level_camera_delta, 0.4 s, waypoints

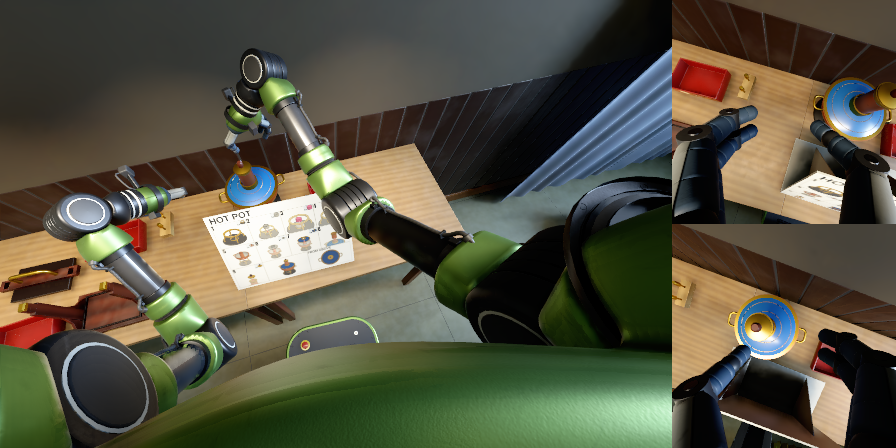R -248 556 542, -20 94 27, 75 -3 66, 75, tips 0 -46 146, 12 45 147, -12 45 147. L -452 585 357, -27 82 51, 88 -1 47, 58, tips 0 38 146, 12 -37 147, -12 -37 147. Base. Camera 907, 0 90 44, 100 0 0

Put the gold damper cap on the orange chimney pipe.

R513488502500500500499t500500500i500500500m500500500 L500500500500500500499t500500500m500500500 B500500500
